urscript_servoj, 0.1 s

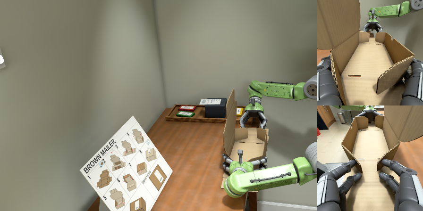R joints 22 5 65 16 103 -134 34, 537 -173 815, 1 83 -56, 100 -1 0, 60, tips 18 -41 146, 18 35 146, -18 30 146, -18 -30 146. L joints 18 15 29 39 123 -132 36, 546 97 808, 2 -98 -21, -100 -2 0, 126, tips 18 86 137, 18 -84 141, -18 -82 140, -18 86 138. Torso joints 612. Base. Camera 374 1415 1638, 34 -86 -38, -94 -32 -12
servoj([0.3861, 0.0917, 1.1373, 0.2878, 1.8009, -2.3397, 0.6013]) # right
rq_move(133) # right
set_thumb([0.018, -0.041, 0.146]) # right
set_index([0.018, 0.035, 0.146]) # right
set_middle([-0.018, 0.030, 0.146]) # right
set_ring([-0.018, -0.030, 0.146]) # right
servoj([0.3056, 0.2593, 0.4990, 0.6748, 2.1552, -2.2952, 0.6335]) # left
rq_move(0) # left
set_thumb([0.018, 0.086, 0.137]) # left
set_index([0.018, -0.084, 0.141]) # left
set_middle([-0.018, -0.082, 0.140]) # left
set_ring([-0.018, 0.086, 0.138]) # left
set_torso([0.612])
set_base([0.000, 0.000, 0.0000])

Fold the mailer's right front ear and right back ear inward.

servoj([0.3848, 0.0921, 1.1368, 0.2876, 1.8006, -2.3405, 0.6010]) # right
rq_move(130) # right
set_thumb([0.018, -0.043, 0.146]) # right
set_index([0.018, 0.036, 0.146]) # right
set_middle([-0.018, 0.032, 0.146]) # right
set_ring([-0.018, -0.034, 0.146]) # right
servoj([0.3056, 0.2564, 0.4995, 0.6777, 2.1515, -2.2892, 0.6324]) # left
set_thumb([0.018, 0.086, 0.136]) # left
set_index([0.018, -0.081, 0.142]) # left
set_middle([-0.018, -0.071, 0.145]) # left
set_ring([-0.018, 0.073, 0.144]) # left
